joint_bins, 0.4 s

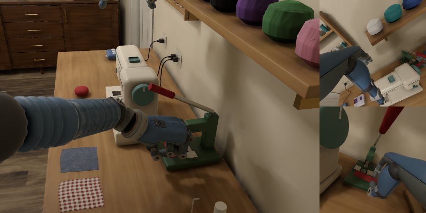R joints 92 20 62 82 34 46 -75, 876 -39 65, 24 16 -96, 97 -4 24, 8, tips 30 52 176, 32 98 178, 11 72 101, -18 69 90. L joints 156 7 -1 85 -4 -34 -3, 785 339 491, 0 0 -100, -100 0 0, 154, tips 26 17 196, 37 -167 198, 7 -168 200, -22 -169 194. Torso joints 240. Camera 606 -824 739, 23 83 -51, 97 -24 4

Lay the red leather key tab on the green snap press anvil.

121 109 126 84 146 105 107 0 128 128 128 128 128 128 128 128 128 128 128 128 128 128 128 128 128 128 128 255 128 128 128 128 128 128 128 128 128 128 128 128 128
